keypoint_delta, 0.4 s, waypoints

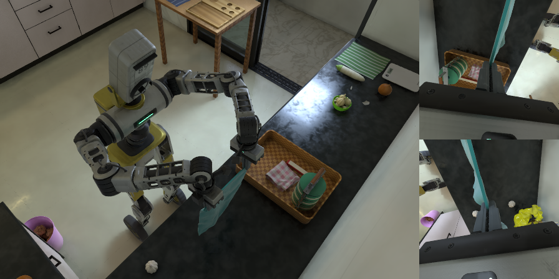R 15 997 443, 11 99 -9, 74 -14 -66, 3. L 153 996 601, 9 99 -8, -75 12 66, 3. Base. Camera 1386, 2 81 58, 100 -2 0

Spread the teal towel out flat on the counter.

R540524464544488460535482467 L544523467545492463537485470 B500500500
